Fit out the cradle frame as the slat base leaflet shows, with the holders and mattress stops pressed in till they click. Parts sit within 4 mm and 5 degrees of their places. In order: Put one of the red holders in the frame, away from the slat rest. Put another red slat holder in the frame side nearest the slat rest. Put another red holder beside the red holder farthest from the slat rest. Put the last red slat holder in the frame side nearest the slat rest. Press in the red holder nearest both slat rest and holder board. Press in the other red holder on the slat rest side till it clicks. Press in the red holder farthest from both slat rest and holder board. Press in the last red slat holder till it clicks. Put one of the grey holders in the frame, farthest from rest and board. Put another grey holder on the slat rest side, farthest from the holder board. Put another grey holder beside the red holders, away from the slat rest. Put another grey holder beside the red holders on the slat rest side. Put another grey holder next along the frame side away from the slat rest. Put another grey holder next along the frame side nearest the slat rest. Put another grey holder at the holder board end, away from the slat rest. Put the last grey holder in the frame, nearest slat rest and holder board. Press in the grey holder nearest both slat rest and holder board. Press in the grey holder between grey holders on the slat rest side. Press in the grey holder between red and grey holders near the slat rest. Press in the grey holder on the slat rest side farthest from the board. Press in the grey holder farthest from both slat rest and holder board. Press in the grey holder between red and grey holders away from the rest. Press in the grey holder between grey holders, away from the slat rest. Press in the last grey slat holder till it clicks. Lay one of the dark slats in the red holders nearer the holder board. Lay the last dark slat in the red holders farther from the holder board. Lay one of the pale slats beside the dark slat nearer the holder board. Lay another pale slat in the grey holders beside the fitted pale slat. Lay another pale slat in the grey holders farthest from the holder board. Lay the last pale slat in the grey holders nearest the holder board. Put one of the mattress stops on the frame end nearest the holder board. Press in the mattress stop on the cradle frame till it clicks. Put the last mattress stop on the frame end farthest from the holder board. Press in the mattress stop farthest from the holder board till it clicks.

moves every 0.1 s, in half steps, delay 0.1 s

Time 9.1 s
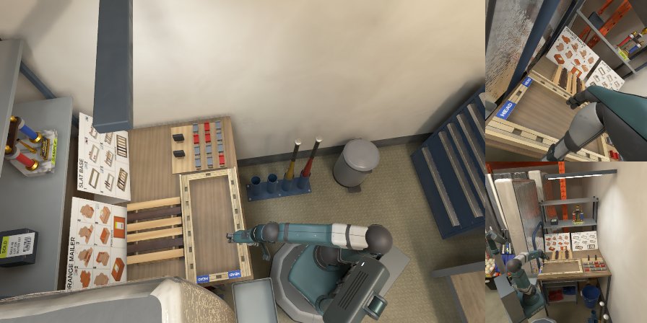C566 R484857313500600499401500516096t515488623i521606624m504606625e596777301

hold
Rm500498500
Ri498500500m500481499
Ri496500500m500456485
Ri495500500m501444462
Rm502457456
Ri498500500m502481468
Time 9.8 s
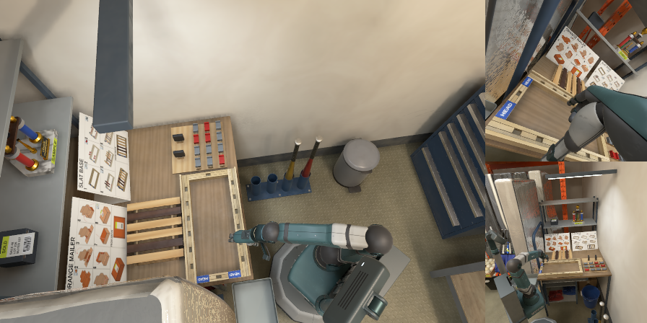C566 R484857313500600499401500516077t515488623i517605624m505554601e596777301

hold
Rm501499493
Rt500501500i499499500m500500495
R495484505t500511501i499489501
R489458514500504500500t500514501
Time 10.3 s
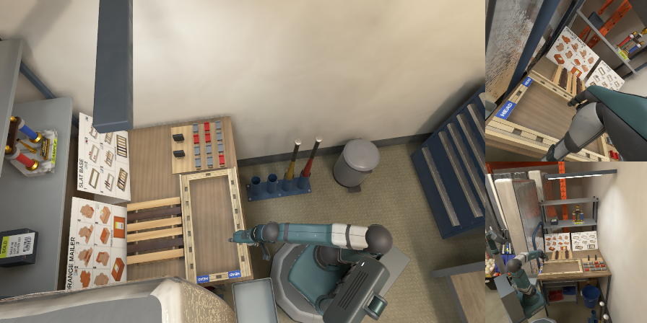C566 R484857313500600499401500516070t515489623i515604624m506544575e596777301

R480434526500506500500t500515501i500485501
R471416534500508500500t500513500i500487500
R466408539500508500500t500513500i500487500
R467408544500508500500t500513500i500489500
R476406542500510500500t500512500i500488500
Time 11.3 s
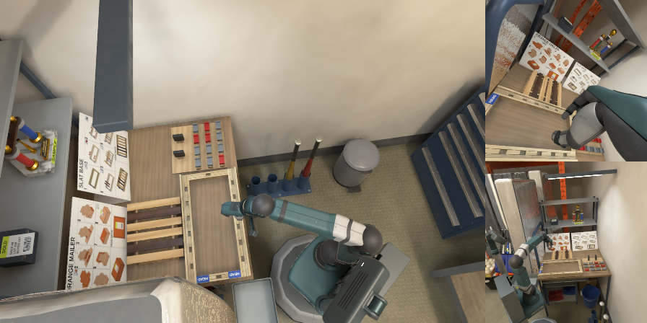C566 R476810331500600499405500531014t515525625i516565626m506544574e588776301

R546406525500510500500t501513496i502485495m500500498
R548408524500510500500t500503500i500497500m500500499
R546418521500510500500t501516495i502485494m500500499
R539432519500508500500t503529487i505474486m500500497
R525456514t500505499i500496499m500500501
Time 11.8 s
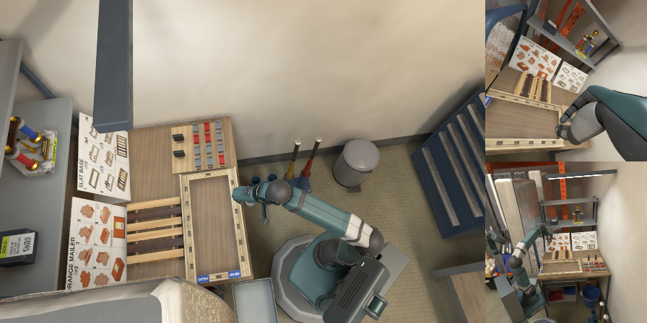C566 R487786336499600499408500540000t516539622i517552622m506544573e589776300

R511482507t499491503i498511504
R503496503500500498500i498512504
hold
hold
R500498502
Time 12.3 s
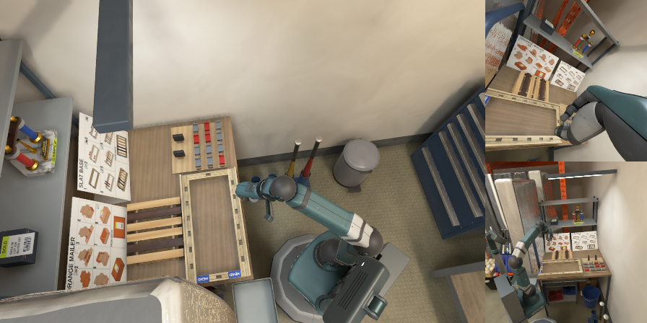C566 R490782338500600499409500541005t515533624i515561626m506544574e588776300

R500494502e500494500
R500486500e502484499
R500478500e502476499
R500472500e502472499
R500468500e502466500
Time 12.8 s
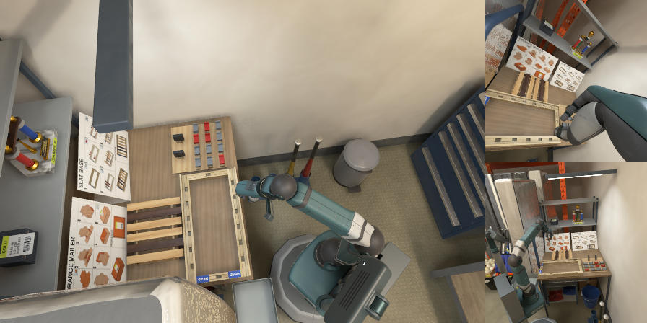C566 R490778338500600499409500541006t515532624i515562626m506544574e588773300

R500460500e500460500
R500454500e498458500
R500448500e496458501
R500450500e498458501
R500454500e500458500
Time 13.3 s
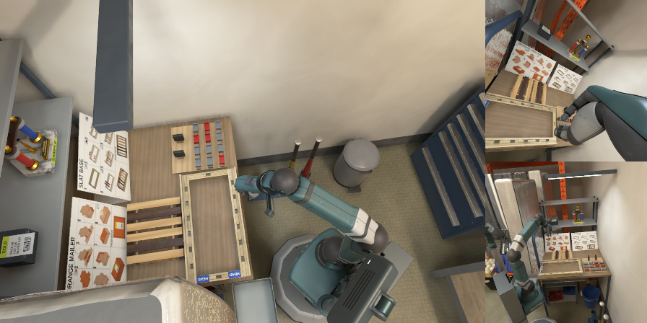C566 R490766338500600499409500541006t515532624i515562626m506544574e587762300

R500458500e500458500
R500460500e502458500
R500456500e500458500
R500458500e502458500
R500458500e502458500
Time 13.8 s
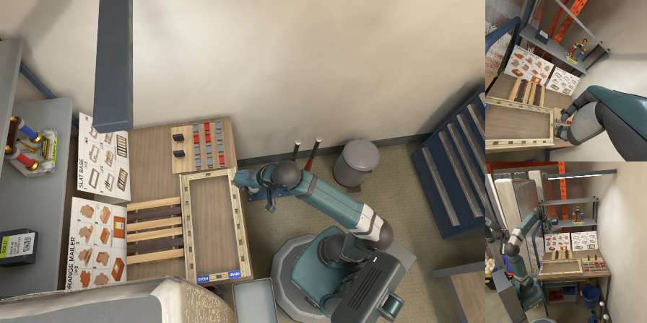C566 R490754338500600499409500541006t515532624i515562626m506544574e587751300

R500456500e500458500
R500458500e502458500
R500458500e502458500
R500458500e502458499
R500456500e500458500
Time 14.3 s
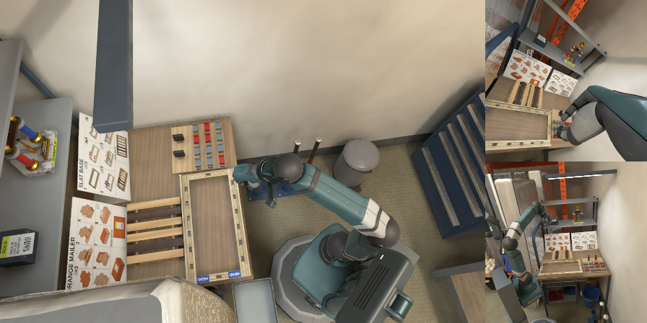C566 R490743338500600499409500541006t515532624i515562626m506544574e587739300

R500458500e500458500
R500460502e502458499
R500458500e502458499
R500458500e502458499
R500456500e500458500
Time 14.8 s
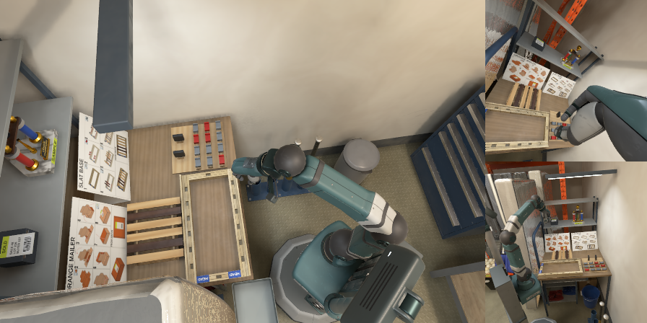C566 R490731338500600499409500541006t515532624i515562626m506544574e587728300

R500458500e502458500
R500456500e500458500
R502458500e502458499
R500460500e502458499
R500458500e502458500
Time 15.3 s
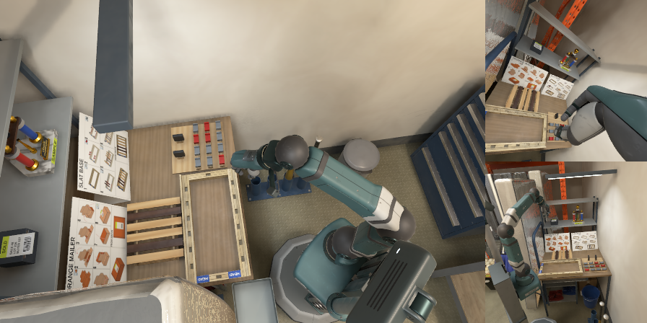C566 R490720338500600499409500541006t515532624i515562626m506544574e587716300

R500458500e500458500
R500458502e500458500
R500456500e500458500
R500456500e500458500
R500458500e502458500
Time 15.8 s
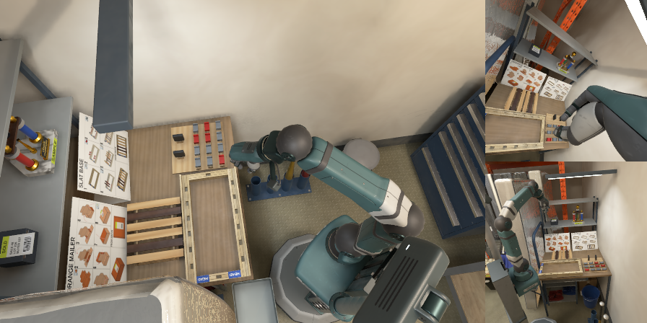C566 R490708338500600499409500541006t515532624i515562626m506544574e587704300

R500458500e502458500
R500458500e502458499
R500456500e502458500
R500458500e502458499
R500464500e504458499
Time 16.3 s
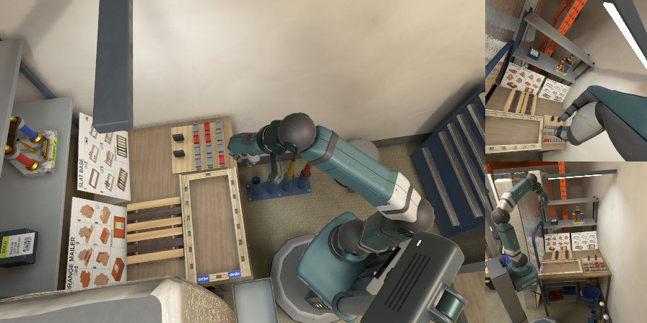C566 R490697338500600499409500541006t515532624i515562626m506544574e587693300

R500470500e507458497
R500476500e505470497
R502484500e502482499
R500490500
hold
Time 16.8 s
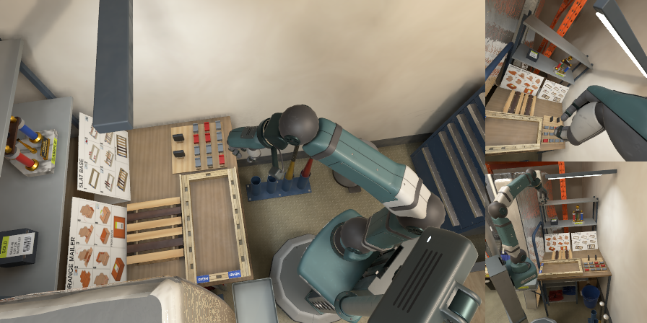C566 R490690338500600499409501541006t515532624i515562626m506544574e588684300

hold
hold
B500500499
B500500490
B500500473
R501500502 B500500455
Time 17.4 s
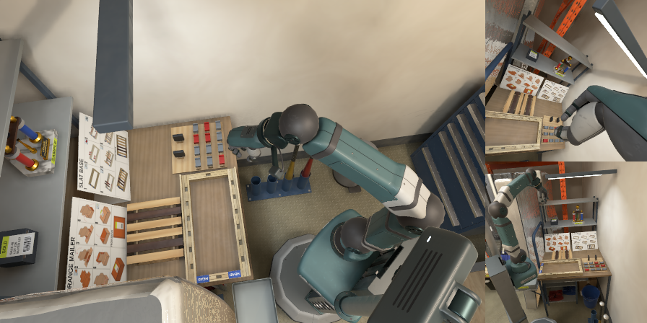C566 R490690338500600499409501541006t515532624i515562626m506544574e588684300

R501500504 B500500443
B500500439
B500500441
B500500449
B500500463
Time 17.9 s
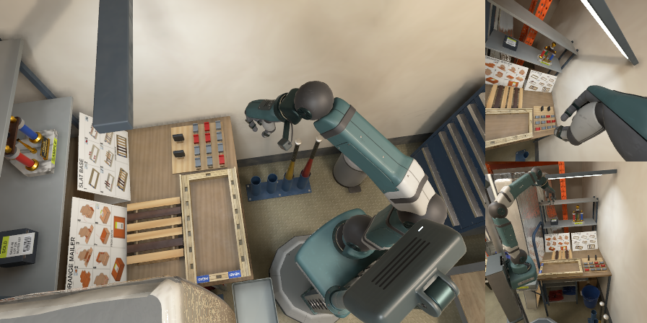C566 R501690358500600499419501559006t515532624i515562626m506544574e589684300

B500500481
B504500497
R500500498 B515500507
R498500501 B529500513
B541501517
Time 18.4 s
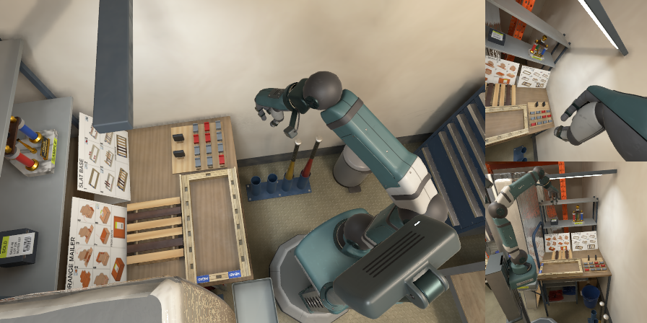C566 R505690364500600499423500564006t515532624i515562626m506544574e588684302

B551501521
R497502503500500500500 B558501522
B562501524
B562502525
B559502524
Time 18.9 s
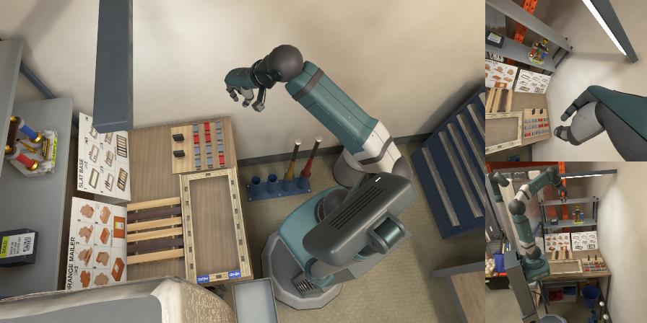C566 R484690382500600499418500558006t515532624i515562626m506544574e573684325

B554501520
B545501516
B534501514
B521500508
B509500503
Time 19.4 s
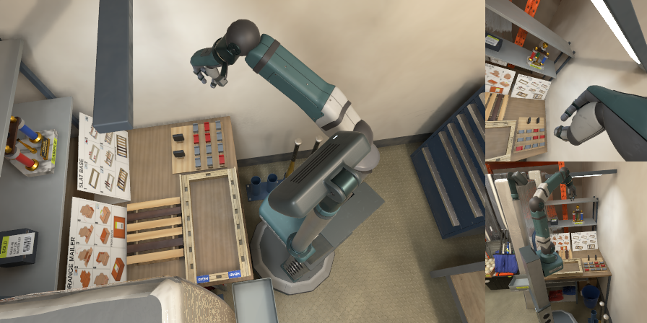C566 R463691397500600499414501551006t515532624i515562626m506544574e556684346

B501500506
B499500515
B499500527
R498500501 B500500537
B500500546
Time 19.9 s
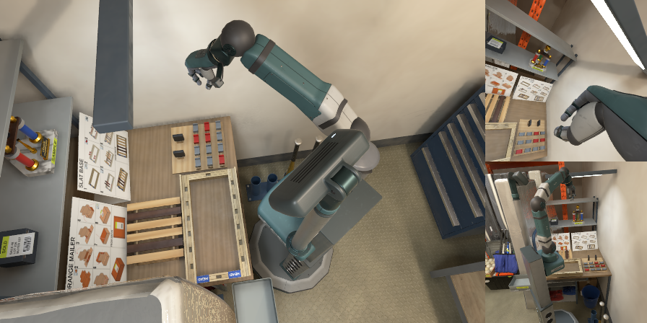C566 R460690393500600499412500547006t515532624i515562626m506544574e555684348

R500498498 B500500553
B500500561
R500500498 B500500567
B500500572
B500500576
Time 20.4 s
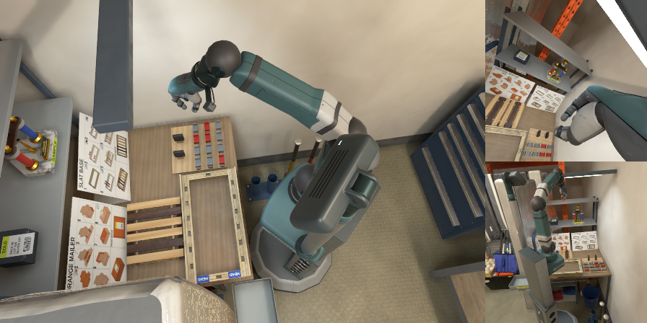C566 R451690372500600499404500528006t515532624i515562626m506544574e553684347

B500500579
B500500581
B500500581
B500500579
B500500577
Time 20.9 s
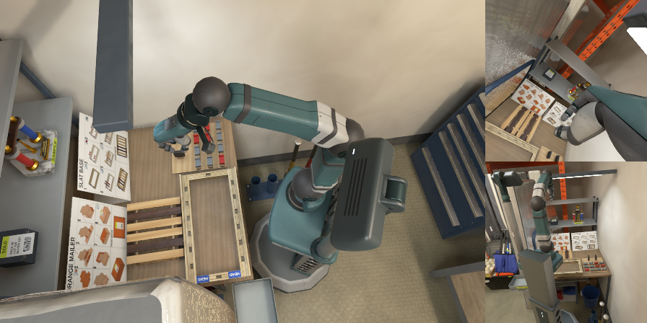C566 R446690340500600499400500499006t515532624i515562626m506544574e551684346

B500500573
B500500568
B500500561
B500500554
B500500545
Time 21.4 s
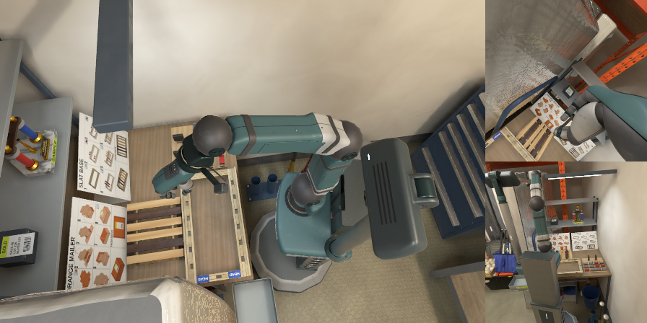C566 R451690311500600499404500473006t515532624i515562626m506544574e550684345

B500500536
B500500527
R498500501 B500500517
hold
R500500502
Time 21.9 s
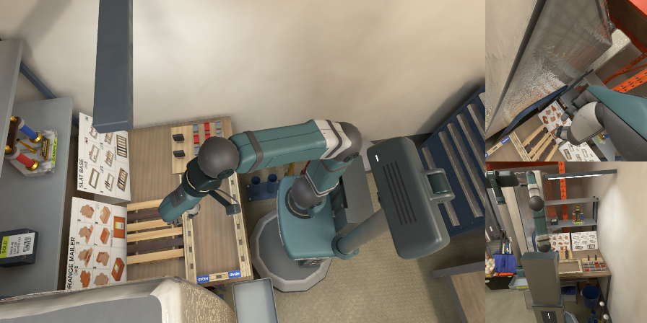C566 R455690298501600499408500461006t515532624i515562626m506544574e550684344

hold
hold
hold
R497488520502504500500
R495478546504508501500
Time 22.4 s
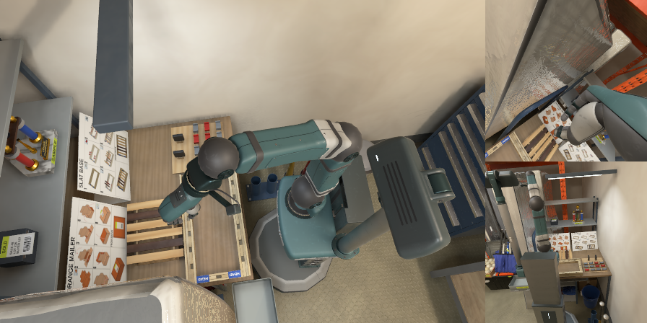C566 R455690298500600499408500461006t515532624i515562626m506544574e550684344

R492484576505514503500
R489494598505520503500
R489498610507522504500
R486500614510522502500
R483500615512520503500
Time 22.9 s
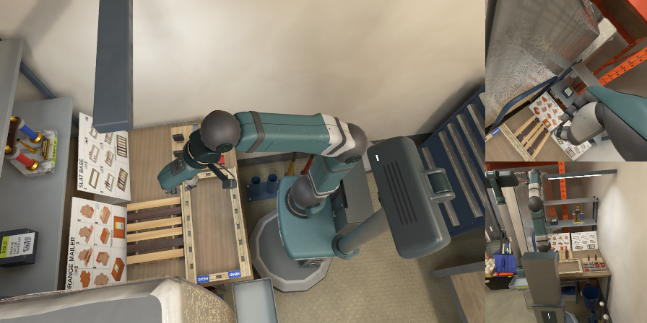C566 R453687318499600504403500474006t515532624i515562626m506544574e553684343

R485500618512520503500
R487500618510522500500
R487500618510522500500
R486500620510522500500
R486502620510522500500
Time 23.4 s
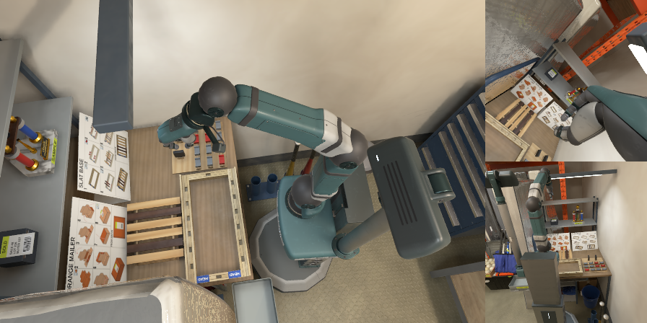C566 R449687347499599512400500493006t515532624i515562626m506544574e552684339

R486502620510520500500
R489500619508520500500
R489502619506522499500
R488504620506522499500
R488510620506522499500
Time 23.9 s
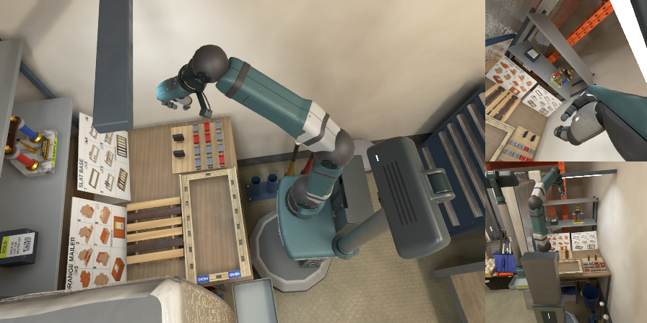C566 R446687376503598518401500513006t515532624i515562626m506544574e543683339

R489516619504522501500
R490528615501522502500
R491538611501524502500
R492550605499524504500
R493560599497524505500
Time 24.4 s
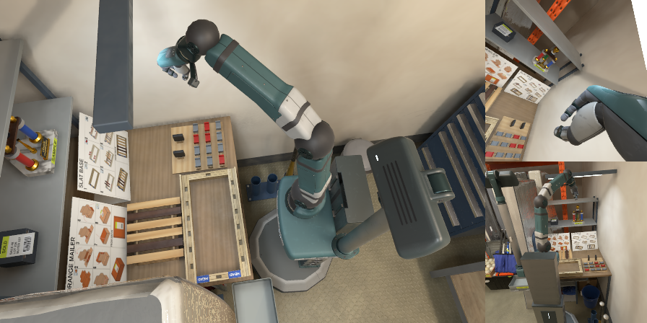C566 R442693406506598519406499533006t515532624i515562626m506544574e533684346

R494572589497524505500
R494582579496522507500
R497592567494522507500
R497598557494522509500
R497602547494520509500
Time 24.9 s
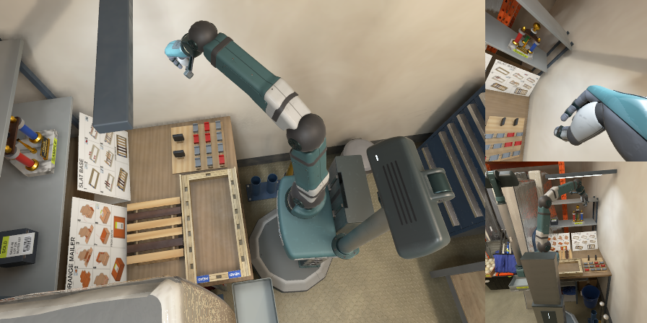C566 R440713427504599513415497552006t515532624i515562626m506544574e529685352

R500606537494518509500
R500608527494518509500
R501608521494516509500
R501608521494516509500
R499608520494516509500
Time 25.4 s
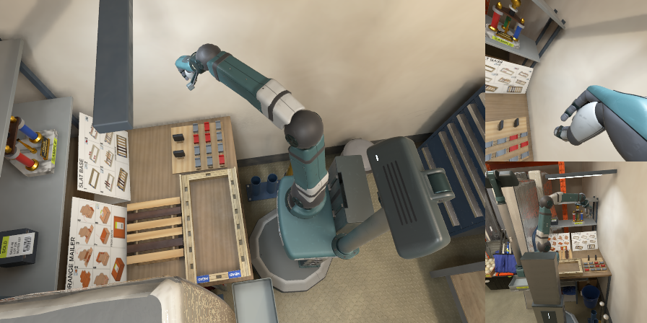C566 R439741436498600507426494567006t515532624i515562626m506544574e527686354

R499608520494516509500
R500608518494516509500
R500610518493516511500
R502608519493516511500
R502608519494516509500
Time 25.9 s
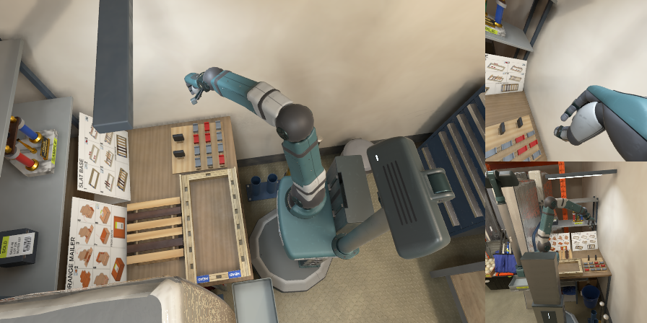C566 R439771441490599501437493578006t515532624i515562626m506544574e522688361

R500608518494516509500
R500608518494516509500
R500608518494516509500
R502608519493516511500
R502610519493516511500
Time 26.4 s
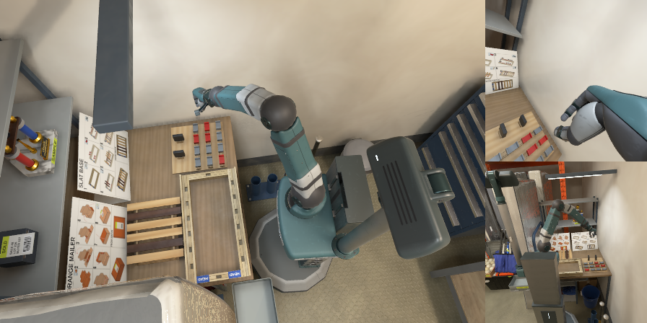C566 R438800446481598497450494587006t515532624i515562626m506544574e512696373

R502610519493516511500
R500608518494516509500
R500608518494516509500
R502608519493516511500
R502608519493516511500
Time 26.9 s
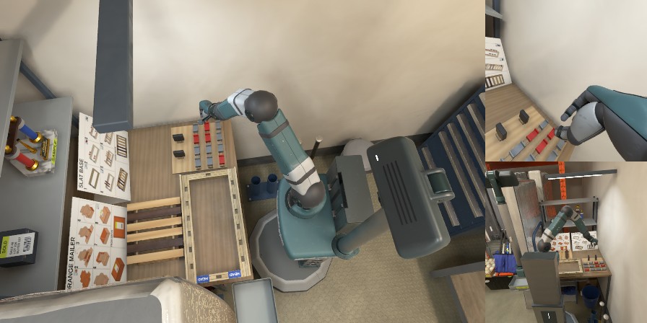C566 R438829450472596494464496593006t515532624i515562626m506544574e501711388

R502600517496514509500
R502564511499508506500
hold
hold
hold
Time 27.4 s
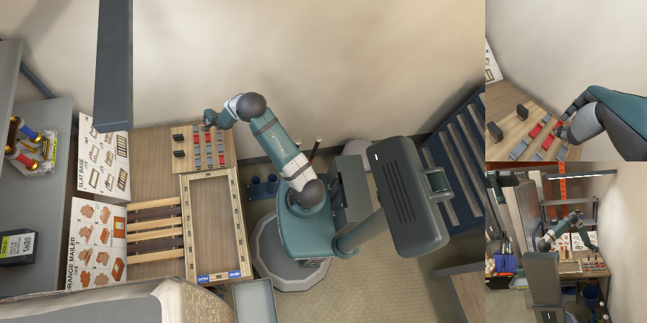C566 R437850454465594493474497596006t515532624i515562626m506544574e494726397

hold
hold
R500546508497508505500
R501592515494514509500
R500612518493516511500
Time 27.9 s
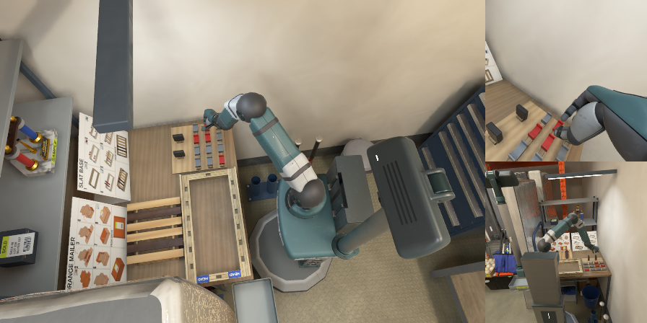C566 R438853454464593493476498597006t515532624i515562626m506544574e494729398

R500610518493514511500
R502608517493514511500
R502606517493514511500
R501594515496512507500
R502576511497508505500
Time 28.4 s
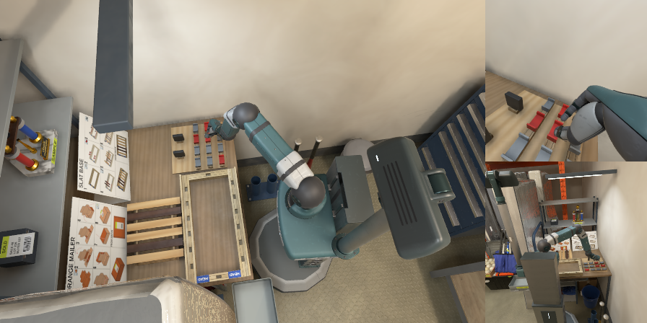C566 R437882459454589493489503599006t515532624i515562626m506544574e489756406

R503542505
hold
hold
hold
R493514503
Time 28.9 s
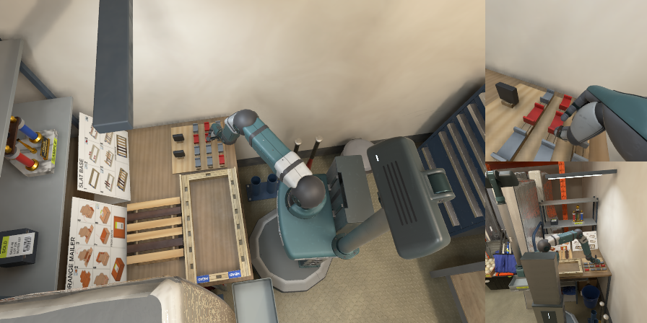C566 R437892460452587493493504600006t515532624i515562626m506544574e489766407

R487528501502498500500
R485534501
R487534501500498500500
R494530501
R498522500
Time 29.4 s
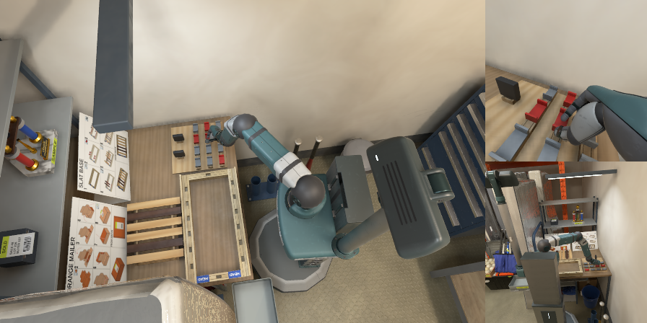C566 R434899460452587493491504600006t515532624i515562626m506544574e488774407

R500512500
hold
hold
Rt500506500i500496500
Ri500496500
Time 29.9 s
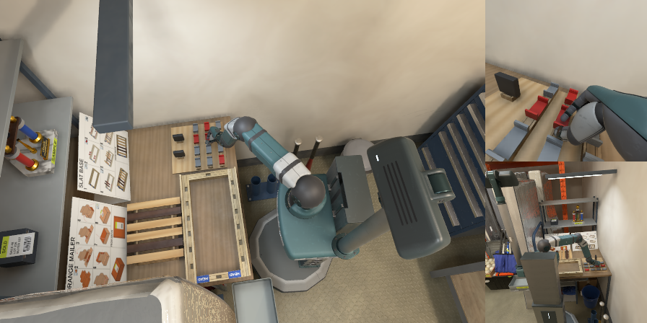C566 R434902461452587493491503600005t515532624i516561626m506544574e488777406

Rt500506500i500495500
Rt500500499i500494500
Rt500500499i501493499
Rt500503499
Rt501508499i501495498m500500499
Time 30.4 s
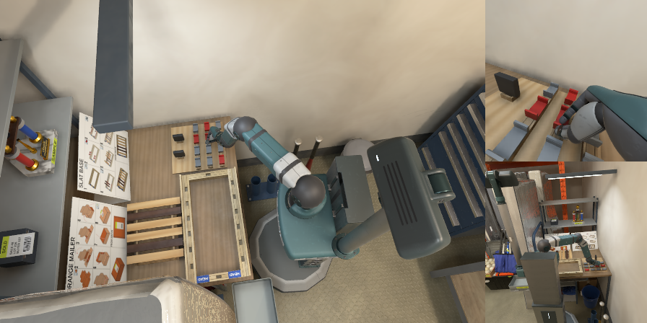C566 R434902461452587493491503600000t515534624i516554626m506544574e488777406

Rt501510498i501495498m500500497
hold
Rm500500497
Rm500500497
Rm500500497
hold
Rm500500497
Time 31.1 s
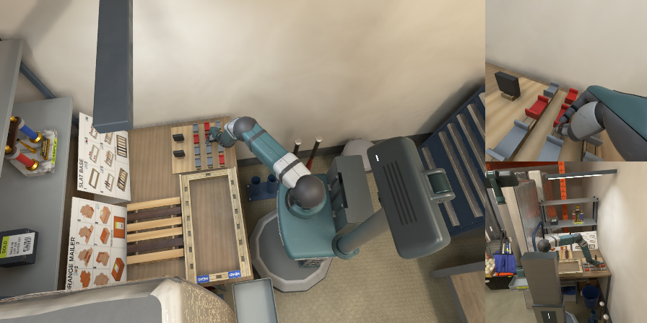C566 R434902460452587493491503600000t515537624i517553625m506544569e488777406

R500494500
R500488500
R500480500t500505498m500501498
R501476496t500503499i500497499m500500499
R504462482498500500500m500500501
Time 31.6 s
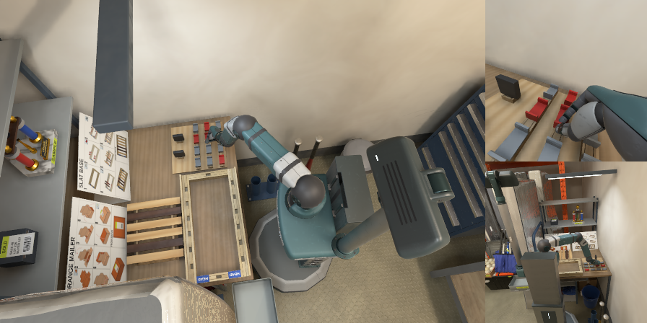C566 R434899460452587493491504600000t515538624i517553625m506545566e488775406

R511452463496500499500
R520448439492500498500
R527450420490500498500
R529454410490500500500t501505499i501495498m500500501
R530460406488500499500
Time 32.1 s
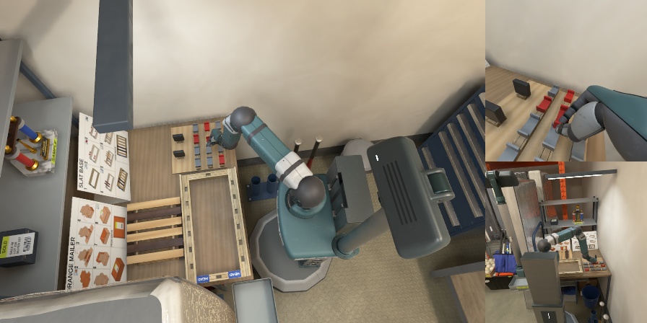C566 R439886446453587488491509599000t515537624i516554625m506544567e487757405

R529468402486500499500t501506499i501494498m500500499
R529476402486500499500t501506498m500500498
R531486401488500499500
R532492399488500499500m500500498
R530498396485500501500
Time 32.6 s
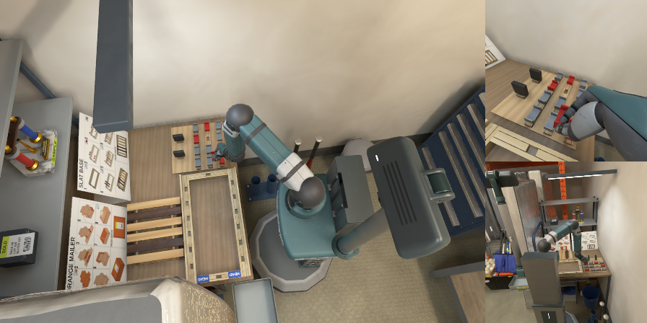C566 R448879420453586479492520598000t515538624i516554625m506544566e484743398

R532500397485502501500
R532500399486502499500
R530500398486500499500
R530502398485500501500
R532502399485500501500t501504499i501496498
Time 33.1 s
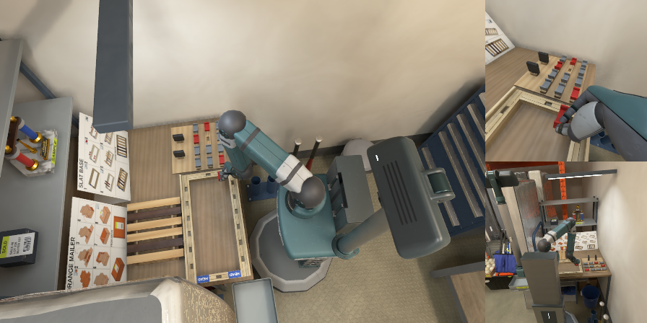C566 R457879393453582469493532595000t515538624i516554625m506544565e478741390

R532502399484500498500t500503499m500500502
R532502399482500498500i500496499
R532502399482500498500i500496499m500500502
R532502397482500500500
R530504398482500500500
